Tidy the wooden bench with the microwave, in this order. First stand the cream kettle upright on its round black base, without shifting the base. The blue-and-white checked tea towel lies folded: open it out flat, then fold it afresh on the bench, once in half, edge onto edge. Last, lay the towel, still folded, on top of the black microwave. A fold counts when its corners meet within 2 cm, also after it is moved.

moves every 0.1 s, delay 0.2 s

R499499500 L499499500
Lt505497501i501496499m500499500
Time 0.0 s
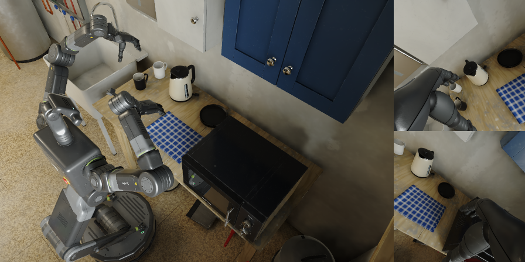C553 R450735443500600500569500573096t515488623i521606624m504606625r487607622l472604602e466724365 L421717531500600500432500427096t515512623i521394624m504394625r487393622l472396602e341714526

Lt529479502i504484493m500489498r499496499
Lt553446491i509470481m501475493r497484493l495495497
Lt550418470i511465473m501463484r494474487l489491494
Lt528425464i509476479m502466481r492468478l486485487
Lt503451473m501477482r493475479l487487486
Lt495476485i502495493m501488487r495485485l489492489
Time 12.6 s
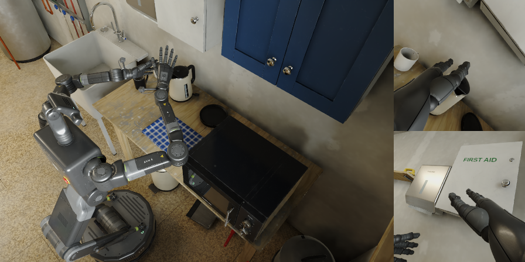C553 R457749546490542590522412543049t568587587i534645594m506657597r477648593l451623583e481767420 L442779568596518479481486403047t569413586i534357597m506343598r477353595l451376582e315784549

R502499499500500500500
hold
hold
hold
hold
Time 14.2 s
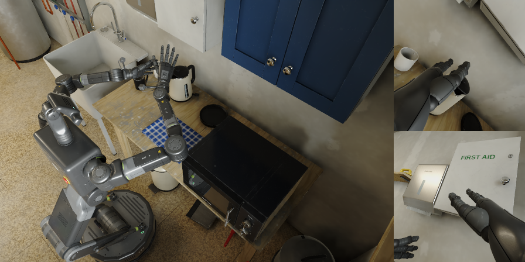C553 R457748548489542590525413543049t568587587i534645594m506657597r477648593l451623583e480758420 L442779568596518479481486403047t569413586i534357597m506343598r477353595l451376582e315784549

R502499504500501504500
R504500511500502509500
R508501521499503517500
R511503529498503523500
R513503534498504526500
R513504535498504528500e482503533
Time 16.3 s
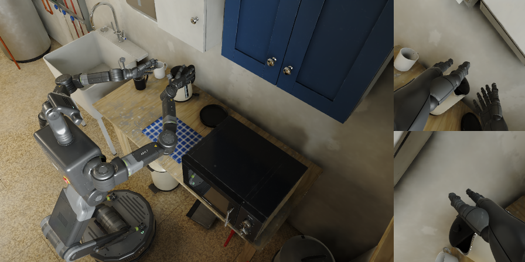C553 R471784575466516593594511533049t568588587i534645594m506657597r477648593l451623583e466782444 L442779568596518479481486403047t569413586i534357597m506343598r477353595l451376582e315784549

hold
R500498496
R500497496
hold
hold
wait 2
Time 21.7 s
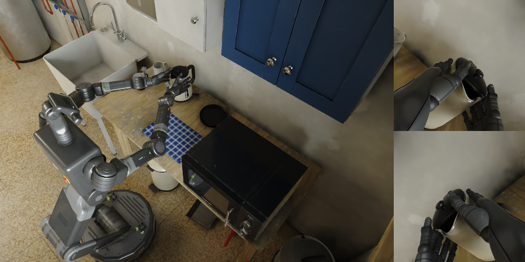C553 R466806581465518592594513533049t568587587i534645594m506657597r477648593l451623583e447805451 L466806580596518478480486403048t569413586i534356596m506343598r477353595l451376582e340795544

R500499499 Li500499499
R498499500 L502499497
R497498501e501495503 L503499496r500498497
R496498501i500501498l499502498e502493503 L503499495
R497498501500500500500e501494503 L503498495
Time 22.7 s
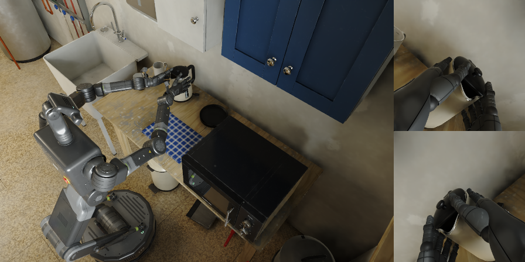C553 R466806582466518592594513531049t568587587i534646593m506657597r477648592l450625581e447804452 L467806579596519478480486403049t569413586i534353592m506343598r477351592l451376582e341796544

L502498496
R495498501l500501498e501495502 Li501501501
R494498502l500502497e501493503 L504498494i500501501r501500499
R493498503i501500498e500492504 L505498493r501500498
R492498503i501501497e500493504 L505498492r500500498
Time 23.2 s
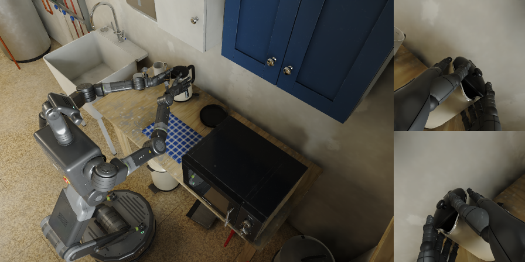C553 R466806582467519593594513531050t568588587i534647592m506657597r477649593l451624582e448803452 L467806579596519478481486403049t569413586i535354593m506343598r477352593l451376582e341796544

R492497503i501501497r500498503e500493504 L505498492500502499500i500501502r500500497
R492494503i501501497e502492503 L505495493r500500497
R492490502r500497504e503490503 L504491494r501500498
R493484502i501501497l500500499e506486502 L503485494i501504505m500501502r500498497l501500500
R494478501r501496505l500500499e509482501 L504479493i501504506m501501502r500500501l501500500
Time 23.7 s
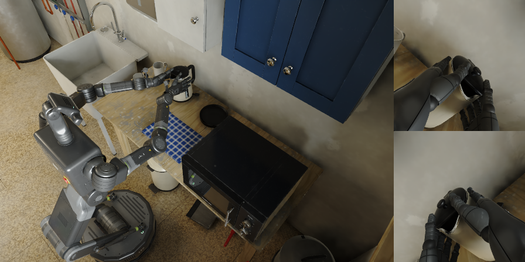C553 R465806582468519593594514530051t568587587i534648590m505658597r477649591l451625580e448801453 L468806578596519479481486403050t569413586i534352590m505342596r477350590l450376581e342796543

R497478497i502501497m500499501r502496505l500500499e511485498 L506478490i502505506r500502504l501501501
R502480492501498500500i502501496r502496505l500501497e512490495 L511480486501503499500m501502503r500504507
R509484485501499500500i502501496l500502496e515495489 L519483478501504499500i504505506r500502504
R517489479501500500500i500500499l500503495e518499484 L525487472501505499500r500502504l501499499
R522493476501500500500i499499502r502496505l500500499e519502481 L529491469501505499500
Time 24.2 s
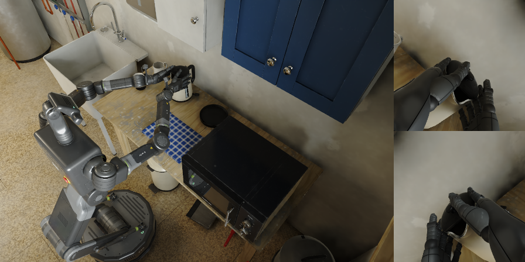C553 R466798582467519593594514530050t568587587i535648590m505657598r476648592l450624582e453796452 L469799578596519479482485403049t569413586i532353593m506343597r477351591l450377582e342792545

R524495475501501500500i499499502m501499502r502497504l500500501e519503480 L531495467500505499500l501500500
R524495475501501500500e518502479 L531497467499506499500r500504506l501501501
R522495476501501500500e515501481 L529497468i500501501l500502501
R515495482m502497504e509502486 L523498474498505498500l500502501
R508495488501500500500r501499502e505503492 L516499479i499499499m499501501r498505507l499502501
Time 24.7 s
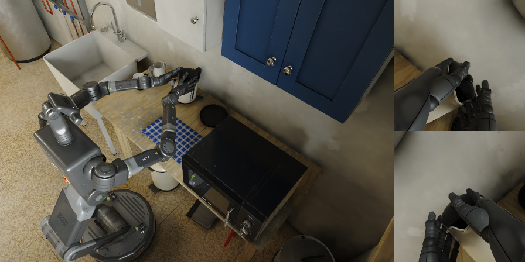C553 R477795571470518594595514527050t568587587i535646593m505659595r477647595l450624582e463797442 L480795567595520476478487403048t569413586i536356595m507343598r478349589l452374579e352791542

R503496494r501500501e502502497 L511501484i499498497l498502501
Rm504497504r501500500 Li499498497r497506508l497503501
L507501489497504497500i499498498m499500500r497507508l497502500
Rm503496505r500500501 L505499491r499507509l499501499
R496497499r499501499 Lr502508510l500499497
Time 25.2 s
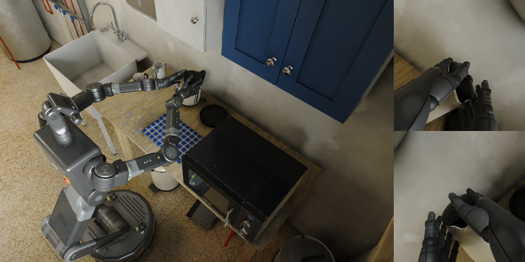C553 R483795565472518594595514526050t568588587i534646593m505658596r478647594l450624582e466798437 L486794562595521475477487403048t569413586i535355594m506343598r476350590l450375580e358791539

Lr503508511l501498496
Rr499499500 Lr504509511l501498496
R497498500r499499501 L503498493m501501502r505509512l501498495
R497500501 L502499494l501498495
R496502502r499499501 L500501496r506510513l501497494
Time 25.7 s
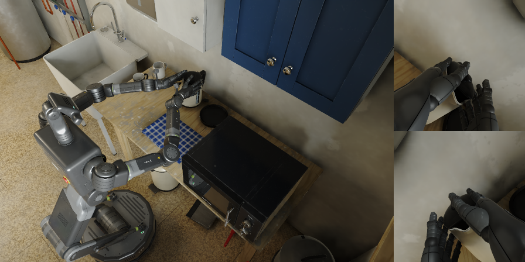C553 R483795565472518594596514526050t568587587i534646593m506658597r478648593l450624582e466798437 L486795561595520474477486404049t569413586i534354593m505343597r473350590l449376580e357791539

R496504502 L498502498r506510513l501500499
R496505503500499500500m500497505r499499501 L497504499r506510513l500501502
R497506503m498497504 L497505499r506510512
R497507503 L497505500m499500500
R497507502m497498502 L497504500
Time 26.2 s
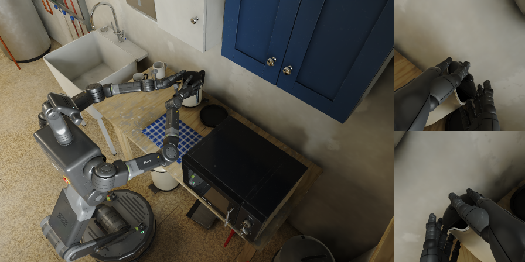C553 R482796567472518594596513526049t568587587i534646593m509657598r477648593l450624582e464799438 L484797563595519474476486404049t569413586i534354593m506343598r477352593l451376582e355793540

R497507502m497501499r500501499 L497504499l500500501
R498507502m497503497 L497505498m500500499
R499508501m497503496 L498506499500502499500
R500508499500499500500m499502497 L498508499r503507508
R502510497m501502497 L499510498r502506507
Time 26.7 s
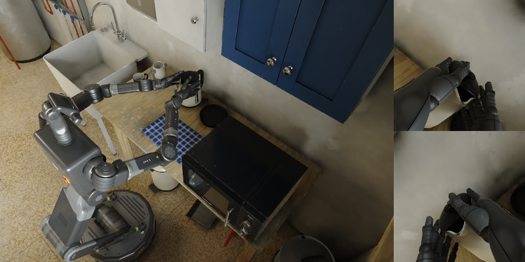C553 R480800568471518594595514527048t568587587i534646593m506655601r476648593l450624582e463801439 L481800566595519474476486404049t569413586i534354593m505344599r479354595l451376582e353794540

R502511497500499500500m501503496 L500512497499503499500r499505505
R500510498501499500500m501503496 L502511496r499503504
R497506501501498501500m500502497 L503508493498504499500r498503503
R494502502501496501500 L505504490498505499500r497503503
R492498504501495501500 L507501489499506499500r496503503
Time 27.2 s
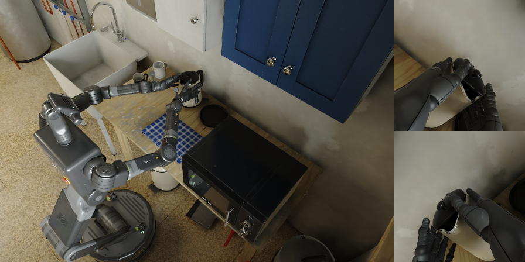C553 R481806568470518594595513528049t568587587i534646593m506657598r476648593l450624582e462803439 L480805567594519473475487404049t569413586i534354593m505343597r483355597l451376582e352797540

R489498506501495501500i500499501m500500499r501499502 L509501486498507499500
R487498507501494501500i500498502m500499501 L510501484498507499500r495504504
R486498508i500497503r501497504 L509501484497507498500i501502502m500500501r494505505
R485498508501494501500i500497505m501497504r501496506l501498502 L509501484m500502503
Ri500496505m501496505r501495507l501498503 Lm500502503r493506506
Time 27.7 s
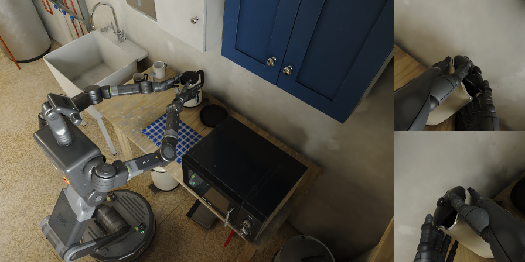C553 R480806569467518593594514531051t568587587i534648590m505660594r477651589l450625580e462802440 L481806565593519470472487405051t569413586i534351589m505342596r482351592l451376582e353795540

Ri500496506 Lm500503504r493506506
Ri500495507m500495506r501494508 Lr492507506
Ri500495507m500495506r501494508l501498504 Li502503504m501503504r491507506
Ri500494508m500494506r501494508 Li502504504r491507505
R483495507m500494506r501493508 L507499483i503504505m501503504r490506505
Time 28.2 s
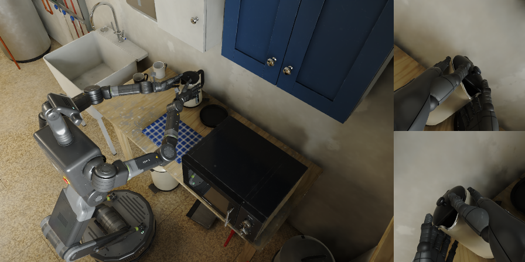C553 R481807569468519593594514530051t568587587i535648590m506659594r477650590l450625581e462802440 L481805565593519470472487405051t569413586i533351590m505342596r481351592l451376582e353796540

R482492506i499494508m500495505r501493508l501499502 L507496483i502505505m501503505r492506504e505484503
R482487506m501496503r501494508l501499502 L507490482i502505505r495506506e505480505
R482480505m501497502r501494508l501500501 L507484481m501504506r497507508e505479505
R484475501i501494507m502498501 L508479478499508499500i504505505m502505507r498507508e506479504
R486472497503494500500i503493508m502498502 L510475475i506505504r499507509
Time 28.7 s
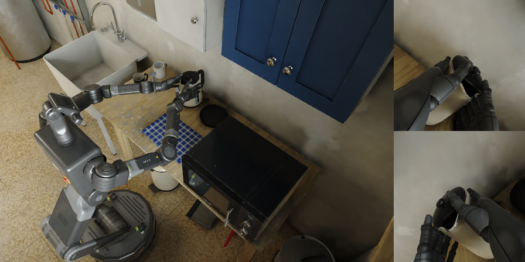C553 R481805569468519593594515530050t568587587i532647592m505657597r475649591l450624582e463801440 L481804565594518470472485405051t569413586i532351589m505341595r471351590l451376582e352793541

R490475493503495499500i504493508m502497503r504492510l501499501e509487495 L513476471501509498500i506504503r503506509
R494477491503496499500m501497504l501500500e510488494 L516479469501510498500i506503502r505506510
R494480493i505492509m501497504l501501499 L516482470i506502501m503505507r507507511
R491484496503495498500i506492509r505492510l501502497 L514486474i506502500r508507512
R487488501i506492509m500497504r506492510 L510490478i506502500r509508512
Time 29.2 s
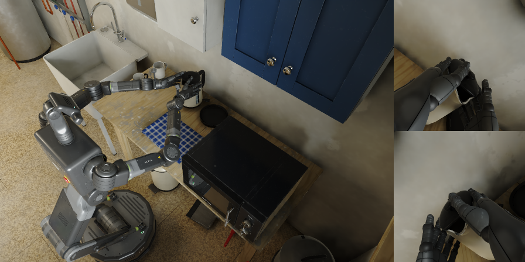C553 R483798565469518593594517528049t568587587i531648591m506656598r474648592l450623583e467798436 L483797561593518467470484406050t569413586i533353591m505342596r466351589l451376582e354789542

R485490504i507492509m500497504 Li506501499m502506507r510508512
Ri507491509r506492511l501501497 L506492483502508497500r510509512
Rm499498504l500502496 Li505501499m502506507r510509512
Ri507491509r506491511l500502495 Li505501499r510509513
Rm499499502l500503494 Li505501498m501506508r511510513
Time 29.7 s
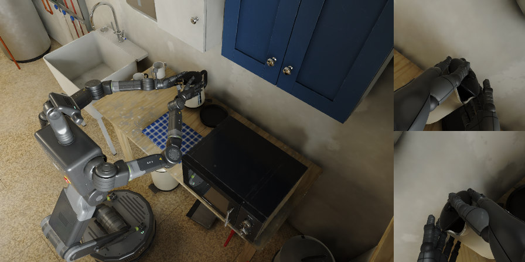C553 R485795563470518594595516527049t568587587i533647592m507656598r476649592l451624582e468797434 L485795559592518466469483406050t569413586i535352590m506342597r470351591l451376582e355787541

Rl500501498 Lr512511514
Rm499498502r505491511l499500500 Li505500498r512511514
Lr511511514
Rm498498502 Li504500497r510512514
Rm498499502 Lm501507509
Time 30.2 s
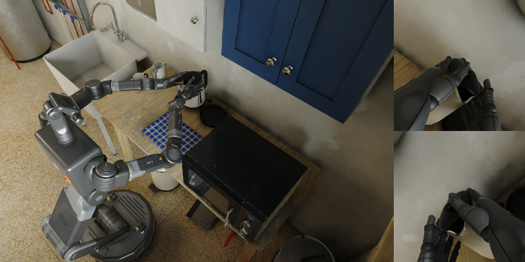C553 R485795563470518594595516527049t568588587i535646593m507657598r477649592l451624582e468797434 L485795559592519466469483406051t569413586i535352590m506342597r476351592l451376582e355787541

Ri505492509 L507492481i504500497
R483493507r505490513 Lr508512514
R482491507502492499500l500499501 L508490480501509497500m501507508r508512514
R480488507r504489513 L508486479i504500497
R480484507 L509481478i503500497m502507508r507513515
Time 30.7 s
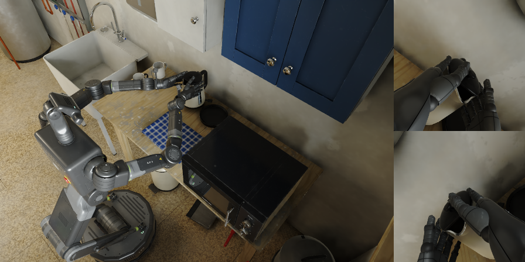C553 R485795563470518594595516527050t568588587i535647592m506658597r477649592l451625581e468797434 L485795559592519466469483406051t569413586i535351589m505342597r478351592l451376582e355787541

R479480508i504492509r504489513l500499501 L508479477502509497500m504506507
R480479508 L508479477r506513514
R480481508r504488513 L508482478i500499497m506506507
R480487508 L509486477i499499498m507506506r506513514
Li498499498m508505505
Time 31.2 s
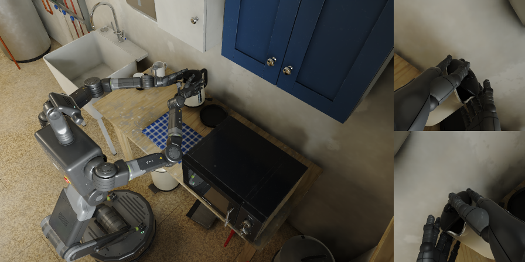C553 R485790563470518594595516527049t568587587i535646593m505657598r477649592l451624581e469794434 L485790559592519466469483406051t569413586i538351588m502342596r478352593l451376582e355783542

Rm500498502 Lm508504504r506513514
Ri504492508r504488514l500499502 L508492477i498499498m509504504r506513514
Lm510503503r506513514
Ri504492508m500499501 Lm510503502
Ri504494506l500498502e493503508 Li499500499m509503502
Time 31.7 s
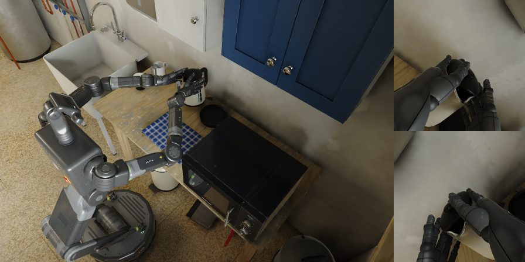C553 R485789563470519594595516527049t568587587i535646593m505656599r477649592l450624581e470794434 L485789559592519466469483406051t569413586i536351588m502342596r477352593l451376582e355782542

Ri504494505r504488514e488512510 Lm509503502
Ri504495505m500501499l501498502e484516512 Li500501500m508502501
Ri504495504e482517513 Li500501500m508502501r507513515
Ri505496503m500501499l501499502e481516514 Li501501500m507502501
R480492508i505497502r504488513l501499502e480515515 Li501501500m506502501
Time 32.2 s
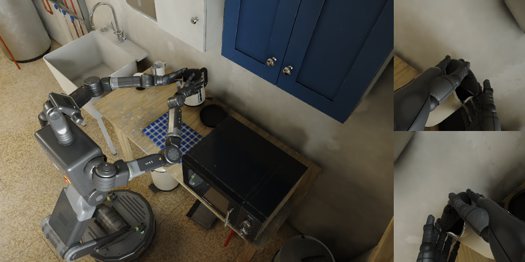C553 R485789563470519594595516527048t568587587i534645594m505656599r477648593l450623582e465801437 L485789559592519466469483406052t569413586i534350587m507341594r476351592l451376582e355782542

Ri505497501e478513516 Li501501501m505502501r508514517
Ri505498501e477511516 Li501502501m504501500r508515517
Ri505498500r504487514e476509517
R482492507i505498500e482505514 Li501502502m503501500
Ri505498500m501500500l501499502e491500509 Lm502501500r508516518
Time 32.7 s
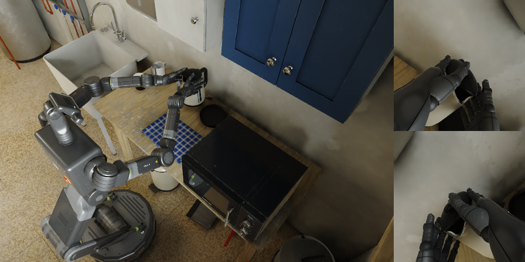C553 R484789563470519593595517528049t568587587i534647592m505657598r477649592l451624582e457809441 L485789559592519466469483406052t569413586i534350587m508340594r476351592l451376582e355782542

Ri505498500 Lm502501500
Ri506498500r505486516 Lm501501499r509517518
Ri506498500 Lr510517519
Ri506499499r505485517 L508493478i498500499m502501500r511518519
hold
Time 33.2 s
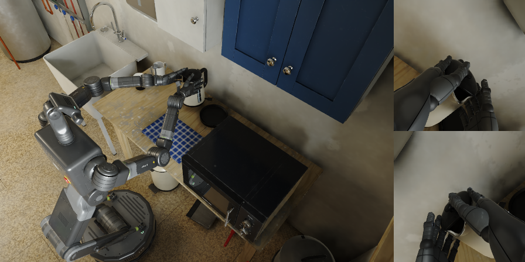C553 R484790563469519593595517528050t568587587i534648590m506658597r476649591l450624581e452812443 L485789559592519466469484406052t569413586i537352590m507340593r475351591l451376582e355782542

R487489504i506499499r505484518l501498503 L511492476i497499498r512519520
R491488501m500499502 L515491472m502501500
R499486495504494498500r506483518 L522489466501510496500i497498497r512520521e520488491
R506486489504496499500i498500500r508482520l502498503e518492488 L527488462500510497500i499500499m502500499r512521522e526485489
R513485483i495501500m503495507r510482520e522492482 L532488457500511497500i500501501m501500498e531485485
